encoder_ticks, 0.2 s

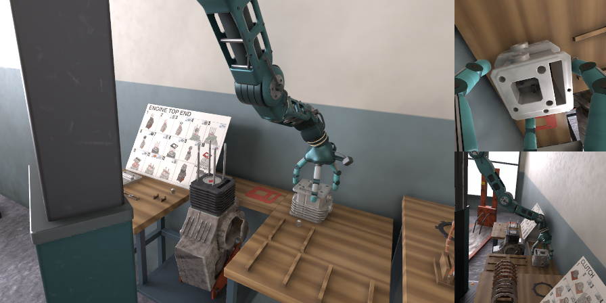R joints -16 29 45 -33 -46 -125, 568 96 89, 0 0 -100, -93 37 0, 128, tips 0 -72 153, 63 36 153, -62 36 153. Torso joints 831. Base. Camera -151 -449 485, 53 79 -32, 84 -55 4
1865,2379,2563,1671,1527,625,128,0,-72,153,63,36,153,-62,36,153,831,0,0,2048

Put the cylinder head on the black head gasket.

1865,2380,2562,1670,1527,626,120,0,-69,153,60,34,153,-57,33,153,831,0,0,2048
